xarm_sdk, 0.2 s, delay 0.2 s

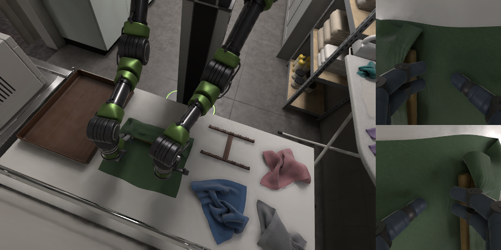R 648 -101 887, -48 0 -88, -88 -1 48, 30, tips 0 -24 145, 12 23 147, -12 23 147. L 645 97 887, -47 0 -88, 88 0 -47, 30, tips 0 24 145, 12 -23 147, -12 -23 147. Base. Camera 864 177 1628, -48 -8 -87, -32 94 9
right.set_servo_cartesian([647.8, -101.3, 887.1, 151.5, 0.0, -89.6])
right.set_gripper_position(201)
right.move_thumb(0.0, -23.9, 145.4)
right.move_index(11.5, 22.8, 146.6)
right.move_middle(-11.5, 23.3, 147.0)
left.set_servo_cartesian([644.7, 97.4, 886.8, -152.1, -0.2, 90.1])
left.set_gripper_position(201)
left.move_thumb(0.0, 24.1, 145.5)
left.move_index(11.5, -22.8, 146.5)
left.move_middle(-11.5, -22.8, 146.6)
base.move(0.0, 0.0, 0.0)

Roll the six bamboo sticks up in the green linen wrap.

right.set_servo_cartesian([678.4, -101.7, 891.7, 163.2, 0.0, -89.6])
right.set_gripper_position(199)
right.move_index(11.5, 22.9, 146.5)
right.move_middle(-11.5, 23.1, 146.9)
left.set_servo_cartesian([678.3, 97.0, 891.7, -163.9, -0.3, 90.1])
left.set_gripper_position(199)
left.move_thumb(0.0, 24.2, 145.4)
left.move_index(11.5, -22.5, 146.5)
left.move_middle(-11.5, -22.9, 146.5)
base.move(0.0, 0.1, 0.0)
